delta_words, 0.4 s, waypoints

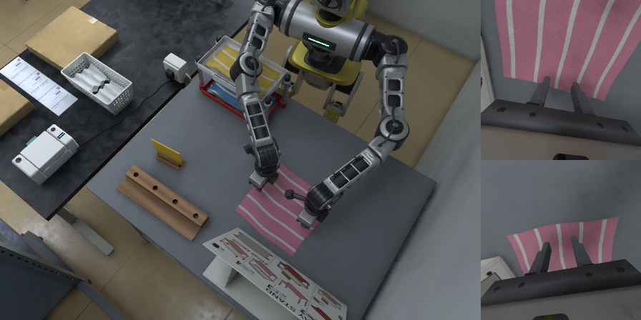R 72 1185 507, 0 100 0, 62 0 79, 40. L 218 1192 382, -1 100 0, 62 0 79, 42. Base. Camera 1236, -1 89 45, 100 1 0

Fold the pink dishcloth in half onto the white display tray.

R down 35 tipaway 0 L right 2 down 29 near 3 tipaway 0 B500500500
